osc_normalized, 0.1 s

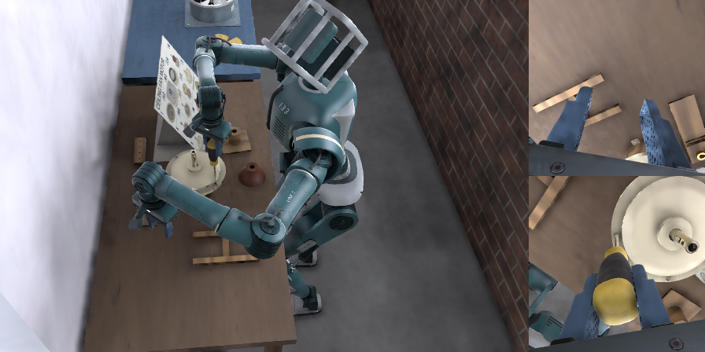R 333 84 259, 0 1 -100, 85 -52 -1, 29. L 455 391 281, 0 -1 -100, 81 -58 1, 46. Base. Camera 221 1126 1371, -3 -64 -76, -100 1 3

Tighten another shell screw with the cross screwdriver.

[-0.007, 0.002, 0.005, 0.008, -0.006, -0.267, 1.00, 0.000, 0.000, 0.000, 0.000, 0.000, 0.000, 0.17, 0.000, 0.000, 0.000]
